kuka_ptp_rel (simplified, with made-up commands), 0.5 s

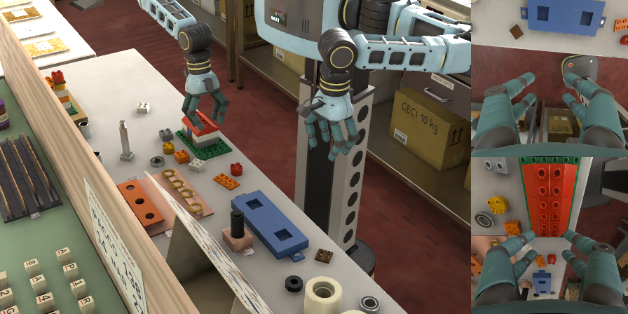R joints 94 41 -107 123 -98 65 98, 375 -60 88, 6 20 -98, -97 25 0, 41, tips 18 -29 131, 19 29 131, -19 28 131, -19 -29 131. L joints 93 84 -85 123 -85 97 -62, 380 339 195, 0 0 -100, -19 -98 0, 43, tips 19 30 131, 19 -30 131, -19 -30 131, -19 30 131. Torso joints 755. Base. Camera 1256 957 899, -57 -59 -57, -71 70 -2

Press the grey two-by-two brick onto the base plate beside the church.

R: PTP_REL {A1 0.86, A2 6.22, A3 2.18, A4 -2.60, A5 9.70, A6 3.22, A7 -34.71}
R: GRIP(44.5)
L: PTP_REL {A1 -0.59, A2 -0.67, A3 0.76, A4 0.42, A5 0.06, A6 0.25, A7 16.42}
L: GRIP(44.1)
